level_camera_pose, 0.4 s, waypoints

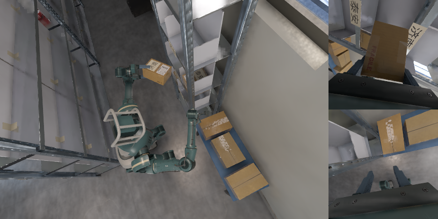R 27 1151 396, 13 96 23, 36 17 -91, 56. L -286 917 683, 97 22 6, 21 -96 17, 83. Base. Camera 1619, -17 91 38, 98 19 0
R507788349513596523536517409056 L429729421597522506521404517083 B500500500

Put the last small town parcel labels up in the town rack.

L418705444587507548501401512073
